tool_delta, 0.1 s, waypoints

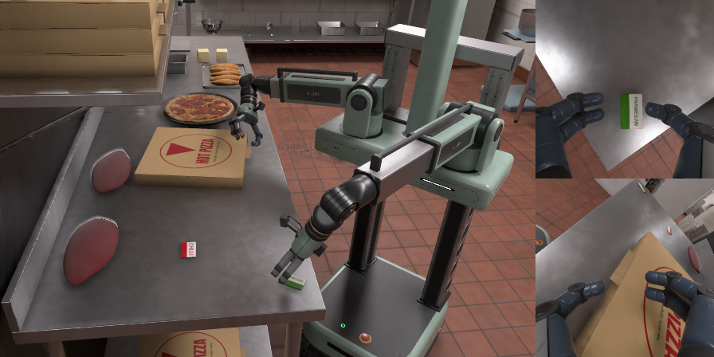R -45 782 1506, 0 56 -83, -69 -60 -40, 50, tips 0 -34 131, 12 33 132, -12 33 132. L 74 799 883, -39 90 16, 50 6 87, 51, tips 0 34 131, 12 -33 132, -12 -33 132. Camera 845, 2 52 85, 100 -4 0

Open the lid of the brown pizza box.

R499500501500500500501t500500499i500500500m500500500 L485515513497500505501t500500500i500500500m500500500
